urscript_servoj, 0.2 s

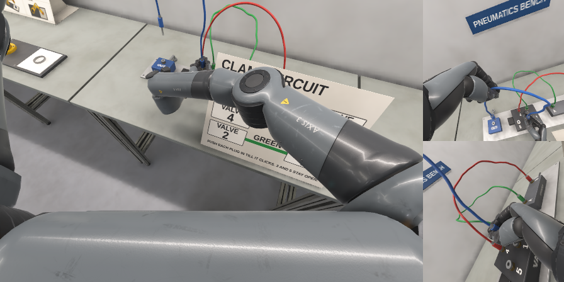R joints 83 -6 -99 39 -165 97 26, 693 38 122, 100 -2 -2, -2 -100 -4, 0, tips 17 45 122, 24 53 124, 6 48 123, -13 42 57. L joints 88 48 -45 68 85 -77 31, 727 120 425, -6 -33 -94, -97 25 -2, 0, tips 16 -43 124, 24 -51 125, 6 -46 124, -14 -43 57. Torso joints 683. Base. Head 0 62. Camera 115 0 559, 47 0 -88, 0 -100 0
servoj([1.4442, -0.1104, -1.7305, 0.6848, -2.8819, 1.6959, 0.4582]) # right
rq_move(255) # right
set_thumb([0.017, 0.045, 0.122]) # right
set_index([0.024, 0.053, 0.124]) # right
set_middle([0.006, 0.048, 0.123]) # right
set_ring([-0.013, 0.042, 0.057]) # right
servoj([1.5355, 0.8382, -0.7900, 1.1851, 1.4846, -1.3413, 0.5325]) # left
rq_move(255) # left
set_thumb([0.016, -0.043, 0.124]) # left
set_index([0.024, -0.051, 0.125]) # left
set_middle([0.006, -0.046, 0.124]) # left
set_ring([-0.014, -0.043, 0.057]) # left
set_torso([0.683])
set_base([0.000, 0.000, 0.0000])
set_head([0.0003, 1.0806])

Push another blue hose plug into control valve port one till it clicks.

servoj([1.4440, -0.1037, -1.7336, 0.6913, -2.8797, 1.6946, 0.4603]) # right
set_thumb([0.021, 0.067, 0.111]) # right
set_index([0.023, 0.041, 0.118]) # right
set_middle([0.006, 0.038, 0.117]) # right
set_ring([-0.013, 0.043, 0.056]) # right
servoj([1.5303, 0.8387, -0.7904, 1.1903, 1.4815, -1.3368, 0.5353]) # left
set_thumb([0.022, -0.073, 0.109]) # left
set_index([0.022, -0.033, 0.117]) # left
set_middle([0.006, -0.033, 0.116]) # left
set_ring([-0.013, -0.042, 0.057]) # left
set_base([0.000, 0.000, 0.0003])
